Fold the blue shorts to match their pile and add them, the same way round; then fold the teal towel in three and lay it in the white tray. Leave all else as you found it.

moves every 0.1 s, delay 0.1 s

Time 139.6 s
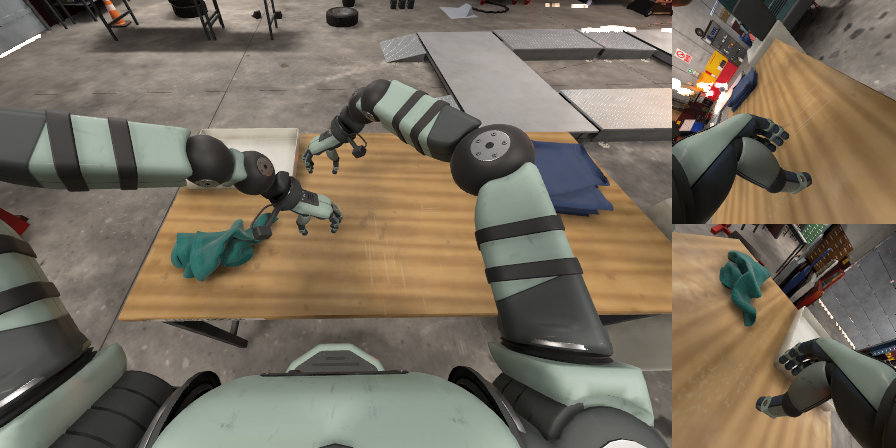C557 R511611369500600500403500524053t513507604i517571605m503572605r490572603e561552300 L504611319500600500400500498052t513493604i518428605m504428605r489428602e424527294 E507557

E574506
hold
hold
hold
hold
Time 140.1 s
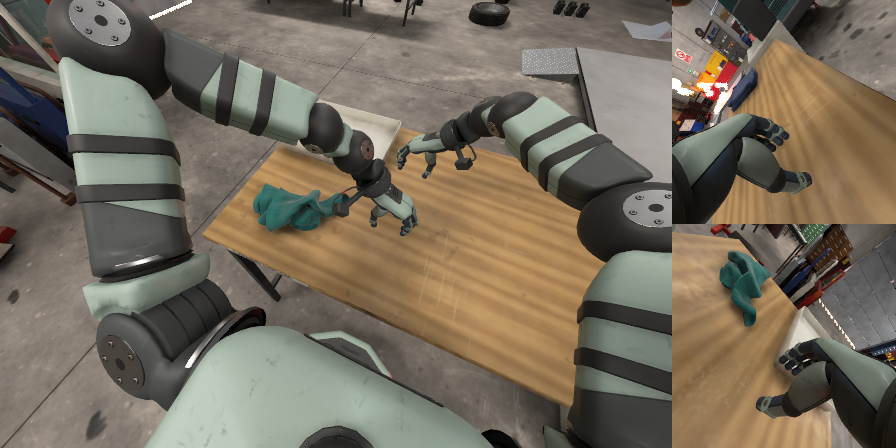C558 R554610359500600500416500554053t513507604i517571605m503572605r490572603e580551278 L532611314500600500404500529052t513493604i518428605m504428605r489428602e448527316 E525558

hold
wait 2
R499500498500501500500t500504500i500497500m500497500r500497500 L496499501500499500500t500496500i500503500m500503500r500503500
R497500498500502500500t500505500m500499500r500496500 L492499504500498500500t500495500m500501500
R493500497500504500500t501516499i500491500m500496500 L485498507500496500500t500484499i500509500m500504500
R490501497500505500500t500501500i500499500m500498500 L479498510500494500500t500499500i500501500m500502500
